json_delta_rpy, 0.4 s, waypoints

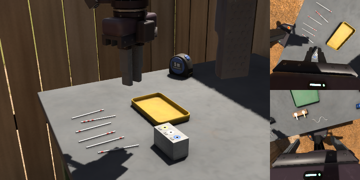R 306 34 312, 0 0 -100, 0 -100 0, 110. L 326 507 143, -2 -4 -100, 78 63 -4, 18. Camera 196 -97 382, 20 90 -40, 97 -23 -3

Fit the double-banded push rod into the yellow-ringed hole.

{"right": {"position": {"x": -0.4, "y": 0.9, "z": 0.1}, "rotation": {"roll": 0.0, "pitch": -0.1, "yaw": 0.0}}, "left": {"position": {"x": -25.7, "y": 12.4, "z": -36.9}, "rotation": {"roll": -1.2, "pitch": -1.0, "yaw": -26.9}}}
